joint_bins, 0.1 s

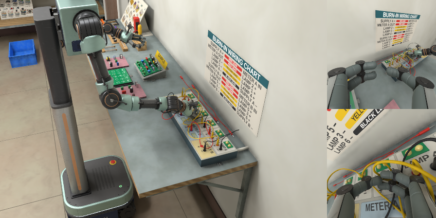R joints 2 16 76 55 -32 82, 593 -289 86, 77 28 -58, -9 -84 -53, 0, tips 0 -7 130, 12 6 131, -12 -1 129. L joints -32 21 139 48 -38 60, 422 148 323, 77 -54 -33, -57 -82 0, 18, tips 0 18 130, 12 -17 130, -12 -17 130. Torso joints 870. Base. Camera -89 -1645 1197, 27 76 -59, 94 -33 0

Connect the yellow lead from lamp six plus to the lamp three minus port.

129 127 125 128 129 126 0 128 129 127 128 127 127 128 128 128 128 128 128 128 128 128 37 128 128 128 128 128 128 128 128 128 128 128 128 128
